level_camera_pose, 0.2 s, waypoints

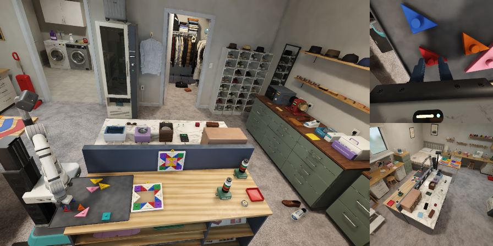R -679 1223 683, 1 100 0, 100 -1 -6, 27. Base. Camera 1255, 7 53 85, 99 -13 0
R330806421501600500600499494027 B500500500

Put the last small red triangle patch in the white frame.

R330806421501600500600499494000
